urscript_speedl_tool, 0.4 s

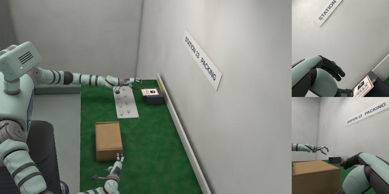R -58 1034 827, -34 52 78, 64 -48 60, 81, tips 12 -11 103, 18 86 105, 4 90 105. L 58 996 1458, 75 64 16, -63 77 -14, 29, tips 13 -19 105, 18 -60 105, 4 -61 105. Base. Camera 1123, 6 59 80, 99 -11 0

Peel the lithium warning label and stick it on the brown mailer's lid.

speedl(in_tool([-0.001, 0.000, 0.000, 0.00, 0.00, 0.00]), a=5) # right
rq_move(0) # right
set_thumb([0.000, 0.000, 0.000]) # right
set_index([0.000, 0.000, 0.000]) # right
set_middle([0.000, 0.000, 0.000]) # right
speedl(in_tool([0.000, 0.020, 0.042, 0.00, -0.07, -0.07]), a=5) # left
rq_move(162) # left
set_thumb([0.000, 0.000, 0.000]) # left
set_index([0.000, 0.000, 0.000]) # left
set_middle([0.000, 0.000, 0.000]) # left
set_base([0.000, 0.000, 0.000])
